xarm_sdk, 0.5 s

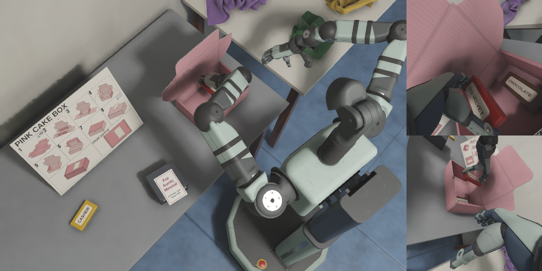R 469 -234 154, 0 -1 -100, 67 74 -1, 81, tips 13 -11 103, 17 89 104, 3 89 106, -11 90 102. L 549 14 124, -1 1 -100, -99 -12 1, 81, tips 13 20 98, 18 -96 100, 3 -95 102, -11 -96 98. Base. Camera -32 560 1585, 28 -25 -93, -62 -79 2
right.set_servo_cartesian([469.0, -233.6, 153.9, -179.5, 0.1, 137.8])
right.set_gripper_position(850)
right.move_thumb(12.9, -10.5, 103.2)
right.move_index(17.5, 89.1, 104.1)
right.move_middle(3.4, 89.0, 105.6)
right.move_ring(-10.6, 90.1, 102.2)
left.set_servo_cartesian([549.0, 13.6, 124.0, 179.4, 0.5, -83.0])
left.set_gripper_position(850)
left.move_thumb(13.1, 20.2, 97.6)
left.move_index(17.7, -95.6, 100.3)
left.move_middle(3.4, -94.9, 102.2)
left.move_ring(-10.8, -95.9, 98.3)
base.move(0.0, 0.0, 0.0)

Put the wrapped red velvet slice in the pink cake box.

right.set_servo_cartesian([469.2, -234.4, 153.5, -179.5, 0.1, 137.8])
right.move_thumb(13.2, -10.4, 103.7)
right.move_index(17.4, 89.3, 104.0)
right.move_middle(3.4, 89.2, 105.6)
right.move_ring(-10.8, 89.7, 101.7)
left.set_servo_cartesian([548.7, 13.3, 91.4, 179.4, 0.6, -82.8])
left.move_thumb(12.1, 18.5, 98.5)
left.move_index(17.3, -86.4, 103.5)
left.move_middle(3.4, -91.1, 103.1)
left.move_ring(-10.9, -95.7, 98.3)
